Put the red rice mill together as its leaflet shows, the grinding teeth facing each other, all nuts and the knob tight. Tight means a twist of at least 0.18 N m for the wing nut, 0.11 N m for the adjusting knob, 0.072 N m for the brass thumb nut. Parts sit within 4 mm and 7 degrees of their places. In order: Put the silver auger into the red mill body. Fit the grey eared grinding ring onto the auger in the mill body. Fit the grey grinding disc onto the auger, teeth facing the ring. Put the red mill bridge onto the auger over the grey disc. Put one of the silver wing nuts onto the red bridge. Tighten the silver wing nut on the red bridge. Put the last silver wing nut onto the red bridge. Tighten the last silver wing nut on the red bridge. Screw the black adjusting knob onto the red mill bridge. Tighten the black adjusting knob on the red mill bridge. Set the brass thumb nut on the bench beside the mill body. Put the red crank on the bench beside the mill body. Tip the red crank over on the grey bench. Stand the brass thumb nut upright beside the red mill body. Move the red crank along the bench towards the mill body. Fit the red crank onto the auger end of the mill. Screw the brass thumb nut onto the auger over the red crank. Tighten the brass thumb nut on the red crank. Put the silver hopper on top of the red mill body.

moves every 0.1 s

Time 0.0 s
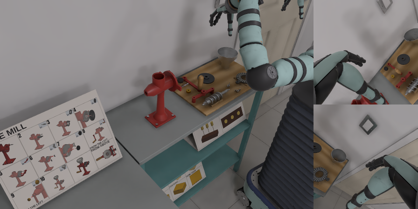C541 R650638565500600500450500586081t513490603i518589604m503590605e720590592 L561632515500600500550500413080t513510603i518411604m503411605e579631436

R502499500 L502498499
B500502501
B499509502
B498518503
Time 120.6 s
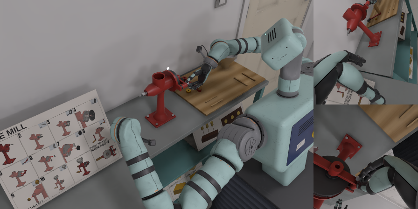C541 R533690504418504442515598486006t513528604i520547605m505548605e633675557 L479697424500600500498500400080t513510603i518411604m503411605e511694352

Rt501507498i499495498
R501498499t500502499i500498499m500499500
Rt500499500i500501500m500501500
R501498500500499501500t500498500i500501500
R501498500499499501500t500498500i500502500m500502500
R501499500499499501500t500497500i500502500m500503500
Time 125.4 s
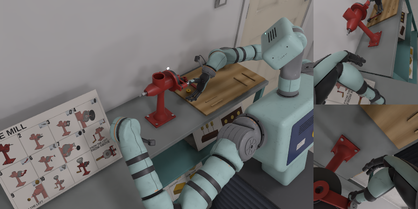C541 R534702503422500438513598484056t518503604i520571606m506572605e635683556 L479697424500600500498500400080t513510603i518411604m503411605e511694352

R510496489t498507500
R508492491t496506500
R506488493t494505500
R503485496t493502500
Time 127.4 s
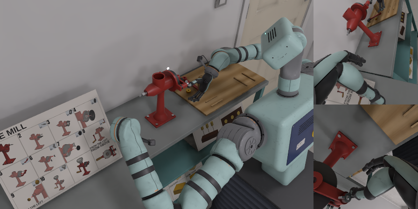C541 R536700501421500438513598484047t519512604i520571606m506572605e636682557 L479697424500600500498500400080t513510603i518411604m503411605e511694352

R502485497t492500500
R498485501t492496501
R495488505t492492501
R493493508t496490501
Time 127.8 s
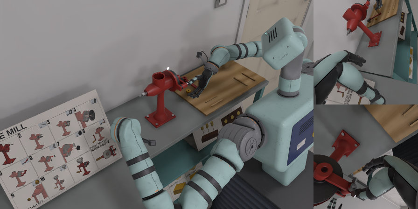C541 R534695502422500438513598484046t509513604i520571606m506572605e635680557 L479697424500600500498500400080t513510603i518411604m503411605e511694352

R493498510t499490500
R494503510t502492500
R495507508t504494500
R498510505t506497500
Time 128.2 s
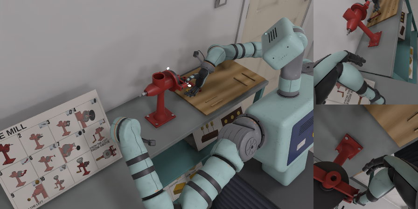C541 R532697505422500438513598484057t506502604i520571606m506572605e633680556 L479697424500600500498500400080t513510603i518411604m503411605e511694352

R501512501t507500500
R504511497t508503500
R507509493t506507501
R509505490t504508500
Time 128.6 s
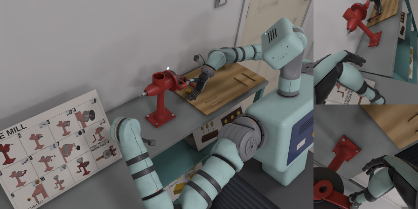C541 R533702504422500438513598484058t516501604i520571606m506572605e634683556 L479697424500600500498500400080t513510603i518411604m503411605e511694352

R510500489t501508500
R509495489t498509500
R508491490t495507500
R506487493t494505500
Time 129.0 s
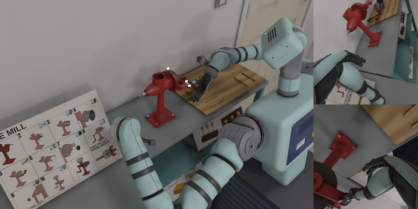C541 R535701501421500438513598484050t520509604i520571606m506572605e635682556 L479697424500600500498500400080t513510603i518411604m503411605e511694352

R503485497t492502500
R500485501t491498500
R497486504t491493501
R495491507t494489501
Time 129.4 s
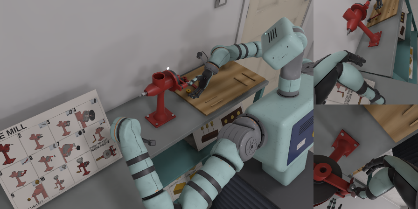C541 R535695501422500438513598484043t510516604i520571606m506572605e635680557 L479697424500600500498500400080t513510603i518411604m503411605e511694352

R493496509t497488501
R492501510t501489500
R494505509t503491500
R497507506t506494500
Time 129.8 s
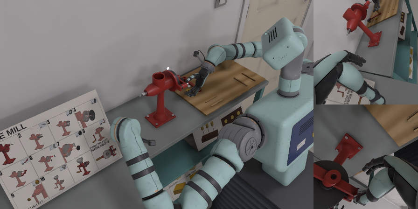C541 R532697505422500438513598484056t505503604i520571606m506572605e633680556 L479697424500600500498500400080t513510603i518411604m503411605e511694352

R499507503t507497500
R501504501t508501500
Rt507504500
Rt506506500
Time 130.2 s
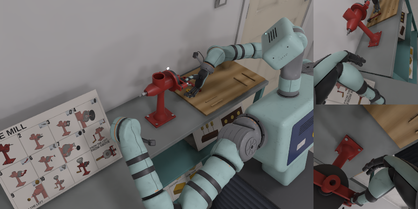C541 R531698505422500438513598484057t512501604i520571606m506572605e633681556 L479697424500600500498500400080t513510603i518411604m503411605e511694352

Rt505506500
Rt504506501
Rt503506501
hold
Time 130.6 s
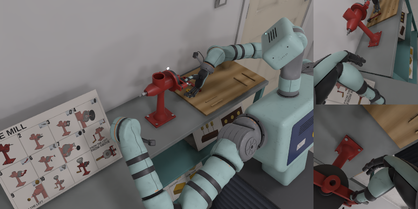C541 R531698506422500438513598484055t515504605i520571606m506572605e633681556 L479697424500600500498500400080t513510603i518411604m503411605e511694352

Rt501507500
Rt500506500
Rt499506500
Rt499506500
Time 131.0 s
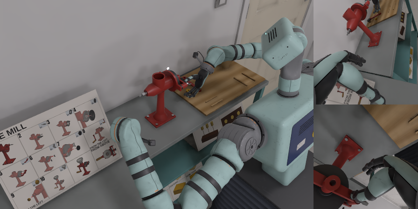C541 R531698506422500438513598484053t515506605i520571606m506572605e633681556 L479697424500600500498500400080t513510603i518411604m503411605e511694352

hold
Rt499506500
hold
Rt498505500
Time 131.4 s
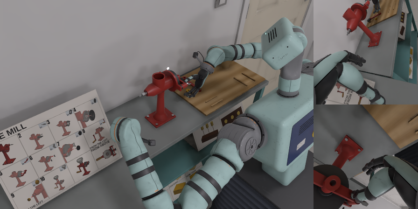C541 R531698506422500438513598484052t514507605i520571606m506572605e633681556 L479697424500600500498500400080t513510603i518411604m503411605e511694352

hold
hold
R501500500
R502502499
R504506497
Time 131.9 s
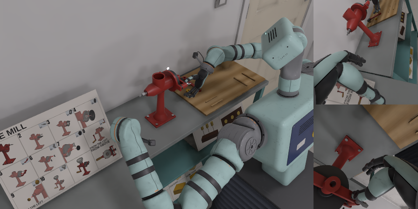C541 R531699506422500438513598484052t513507605i520571606m506572605e633682556 L479697424500600500498500400080t513510603i518411604m503411605e511694352

R506509495
R507507492t498505499
R509503490t498507499
R510499489t496508499
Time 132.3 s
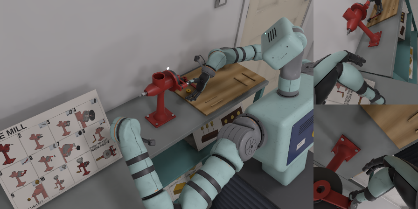C541 R533702503421500438513598484055t517504604i520571606m506572605e635683556 L479697424500600500498500400080t513510603i518411604m503411605e511694352

R510495489t493510500
R509491490t490510500
R508487491t489509500
R505485493t484506500
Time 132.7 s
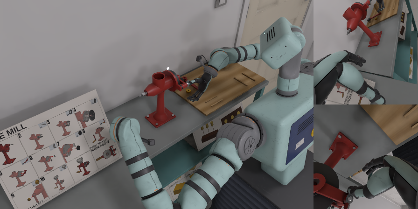C541 R535700501421500438514598483047t525512604i520571606m506572605e635682557 L479697424500600500498500400080t513510603i518411604m503411605e511694352

R503484496t482502500
R500485499t479497500
R498488502t477490500
R496492504t478484500
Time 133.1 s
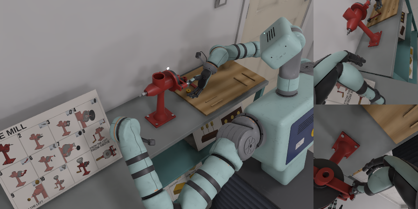C541 R534696503421501438514597483033t520525603i520571606m506572605e635680557 L479697424500600500498500400080t513510603i518411604m503411605e512694351

R495495505t476479499
R496500504t478475498
R497504503t482471497
R499506500t486470497
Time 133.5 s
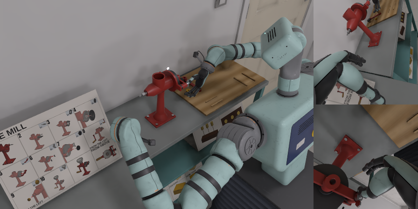C541 R532698506422500438514598484039t505520603i520571606m506572605e633681556 L479697424500600500498500400080t513510603i518411604m503411605e511694352

R502507497t490471496
R505506493t494474496
R507503490t496477495
R509500488t496482495
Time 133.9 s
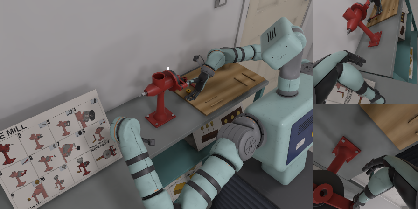C541 R532702505421500438513598484055t506504604i520571606m506572605e634684556 L479697424500600500498500400080t513510603i518411604m503411605e511694352

R510496487t494484495
R509491487t493488496
R508487488t487491496
R506485490t483491495
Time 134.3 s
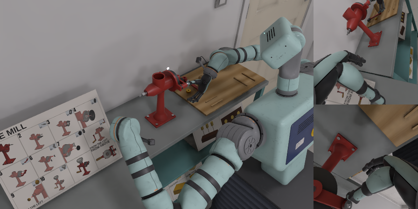C541 R535702502421500439514597482057t521502604i520571606m506572605e636683556 L479697424500600500498500400080t513510603i518411604m503411605e511694352

R504486491t480493495
R504488492t478493495
Rt478491496
Rt478489496
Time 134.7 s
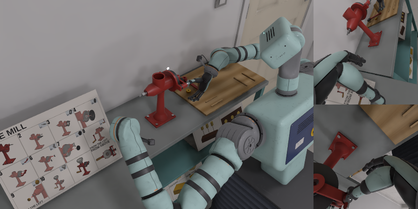C541 R535700501421500439515597482051t524508603i520571606m506572605e636682557 L479697424500600500498500400080t513510603i518411604m503411605e512694351

Rt479488497
R503496494t480488497
R500502498t481488497
R499505500t483489497
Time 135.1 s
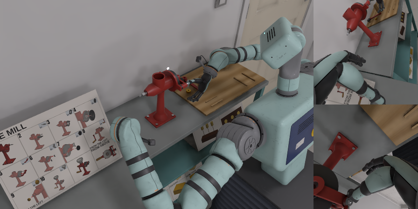C541 R535702502421500438514597482056t521503602i520571606m506572605e635683556 L479697424500600500498500400080t513510603i518411604m503411605e512694351

R502500496
R506493493t488495498
R506487492t487495499
R505483493t486494499
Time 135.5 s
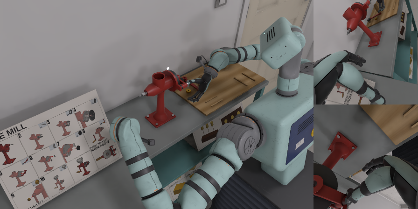C541 R535700501421501438515597482053t525506602i520571606m506572605e636683556 L479697424500600500498500400080t513510603i518411604m503411605e511694352

R503482495t485492499
R500482498t482488498
R497484501t482485498
R495487503
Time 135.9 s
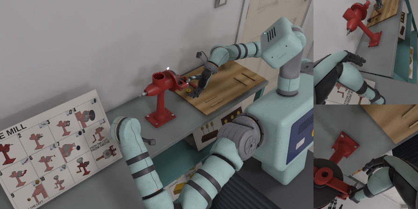C541 R535696503421500438514597483048t520511601i520571606m506572605e635680557 L479697424500600500498500400080t513510603i518411604m503411605e512694352

R493494504t487486499
R493497504t488485499
R494502504t490484499
R497508504t494492499
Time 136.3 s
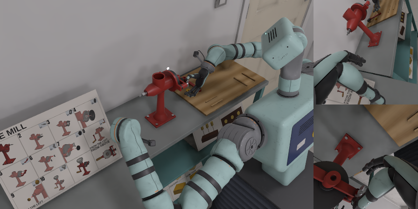C541 R532697505422500438513598484062t507497600i520571606m506572605e633681556 L479697423500600500498500400080t513510603i518411604m503411605e511694352

R500510502t498498499
R503510499t504507503
R505508496t506510504
R507505493t506511504
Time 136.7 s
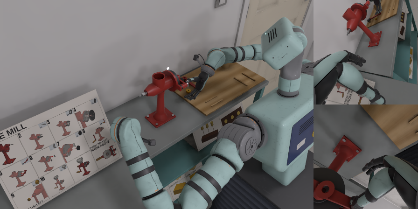C541 R532702505422500438513598484059t513500603i520571606m506572605e634683556 L479697424500600500498500400080t513510603i518411604m503411605e511694352

R508502489t503512502
R508498489t500509501
R509494490t498506500
R508491491t493506500
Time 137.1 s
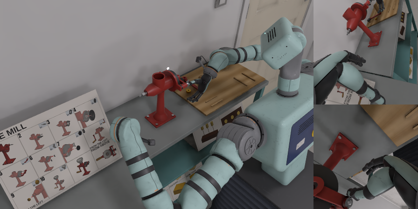C541 R535701501421500438513598483052t524507604i520571606m506572605e635683556 L479697424500600500498500400080t513510603i518411604m503411605e511694352

R506490492
R505490493t486504500
R505492494t484501500
Rt481498500
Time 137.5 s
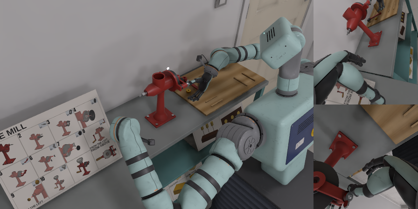C541 R535700501421500438514597483046t526513604i520571606m506572605e635682557 L479697424500600500498500400080t513510603i518411604m503411605e511694352

Rt479496500
Rt477495500
R503497495t475494499
R501503499t474494498
